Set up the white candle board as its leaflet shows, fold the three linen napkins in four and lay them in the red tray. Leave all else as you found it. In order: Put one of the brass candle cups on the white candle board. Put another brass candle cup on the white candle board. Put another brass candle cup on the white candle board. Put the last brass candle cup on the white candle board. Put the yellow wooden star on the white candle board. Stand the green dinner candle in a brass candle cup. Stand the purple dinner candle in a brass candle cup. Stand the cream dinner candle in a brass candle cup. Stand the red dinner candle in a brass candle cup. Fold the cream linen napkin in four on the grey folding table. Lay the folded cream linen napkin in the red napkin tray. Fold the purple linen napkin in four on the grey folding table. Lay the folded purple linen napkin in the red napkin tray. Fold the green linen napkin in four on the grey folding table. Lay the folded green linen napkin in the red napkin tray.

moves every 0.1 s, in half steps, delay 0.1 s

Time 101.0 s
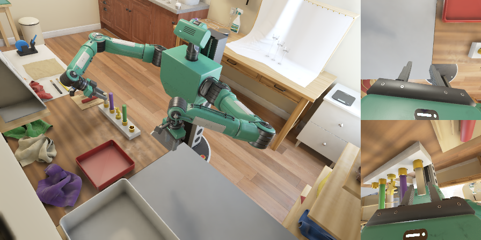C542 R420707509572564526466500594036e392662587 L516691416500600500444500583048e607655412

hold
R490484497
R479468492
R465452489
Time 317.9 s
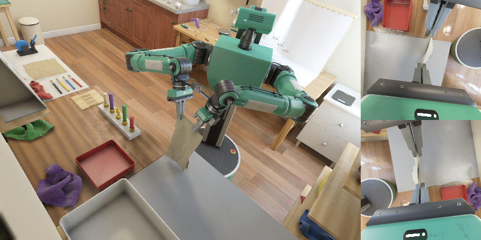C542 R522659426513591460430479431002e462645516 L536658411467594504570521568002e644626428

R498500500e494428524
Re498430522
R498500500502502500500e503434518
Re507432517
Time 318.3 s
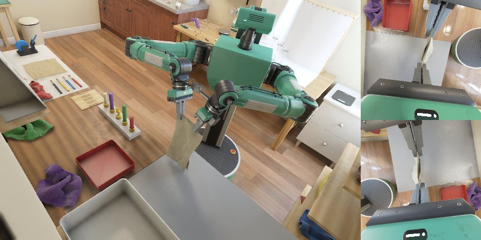C542 R522659426513591460430479431002e461630521 L536658411467594504570521568002e644626428

Re511432517
Re513434517
R498500502e517434515
Re517446509
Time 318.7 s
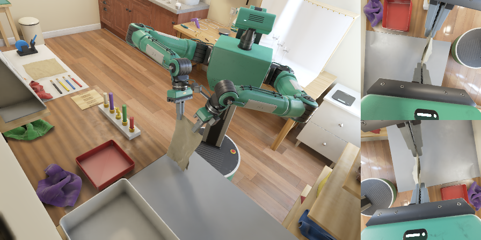C542 R521660426512591460430480432002e463615525 L536657411467594504570521568002e644626428

hold
hold
hold
hold
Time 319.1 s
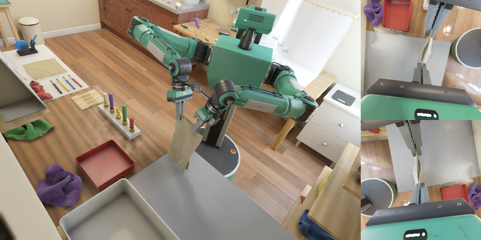C542 R521660426512591460430479432002e465608527 L536658411467594504570521568002e644626428

hold
B501499498
B507496490
B517490478
B527484464
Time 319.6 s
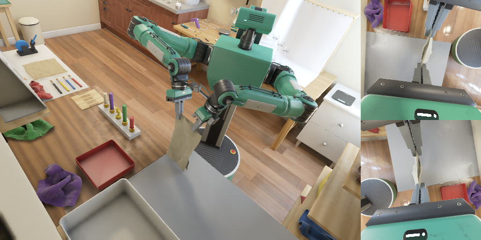C542 R519659426511591460429479433002e464608528 L534657412467594505571522567002e641626426

B535478452
R490502501 B541474443
B545471438
B547470435
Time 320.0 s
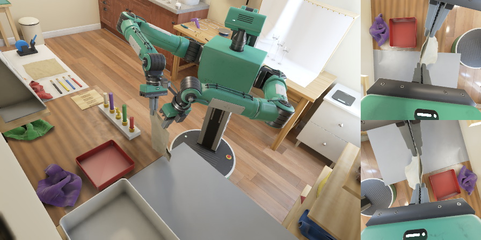C542 R487660430506591459420480443002e447608539 L500658413468594510579521557002e608626414

B546471436
B543473440
B537476447
B530481457
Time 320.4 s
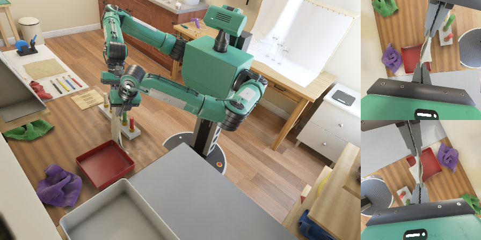C542 R443660443498591458411480459002e426608558 L453658424471594515589521540002e560625404

B521487470
B512493484
hold
hold
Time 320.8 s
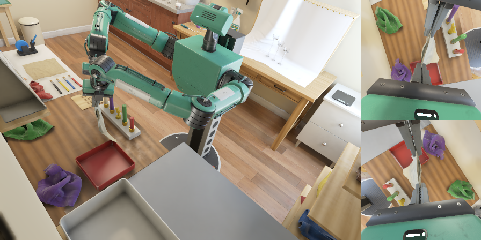C542 R423660454494591459407480468002e417607569 L431658434473594518593521531002e536625402

hold
hold
hold
hold
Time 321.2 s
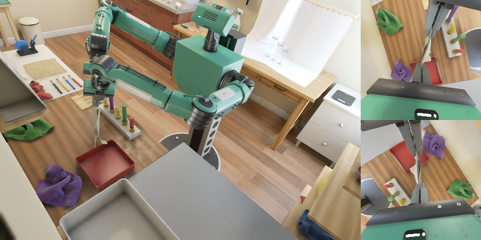C542 R424659454494591459407479468002e417608569 L432657434472594518592521532002e536625403

hold
hold
hold
hold
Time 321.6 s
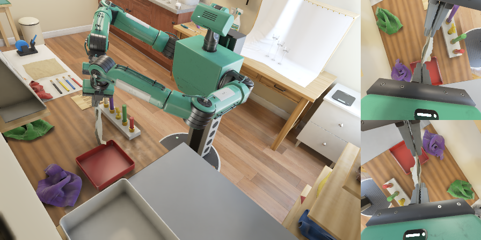C542 R424660454494591459407479468002e417608569 L432658434472594518592521532002e536626403

R502498500
hold
L504498500
hold
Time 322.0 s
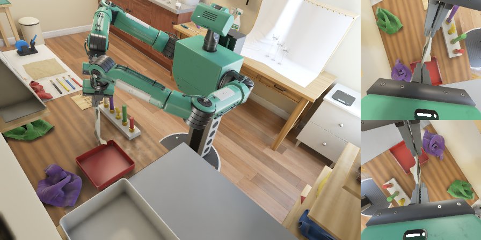C542 R424660453494591459407479468002e417608569 L431658434472594518592521532002e536626403

hold
R508490499500498498500 L510492497500498500500
R513484493500494498500 L517484493502494498500
R521478486502490496500 L527476490502490496500
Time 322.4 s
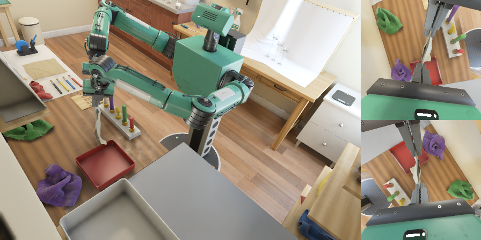C542 R424659453495591459407480468002e417608569 L432657434472594518592521532002e536625402

R526476480502486494500 L535476487502486494500
R530482476502484496500 L542482481502484494500
R532492470502482496500 L544490477502482496500
R535496466502482496500e503500456 L544496475502482496500
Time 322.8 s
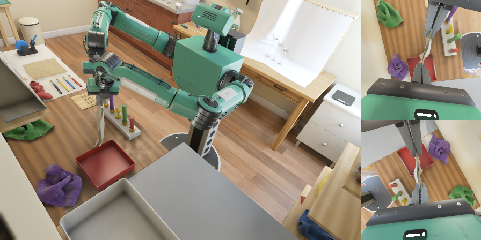C542 R429655449502592460411484458002e417607564 L439653430474595517589517542002e541623399

R535498466502482496500 L544498475502482496500
R534496468502482496500 L546498475502482496500e536494481
R534498468502482496500 L546496475504482496500
R534498468502482496500 L544496475504482496500
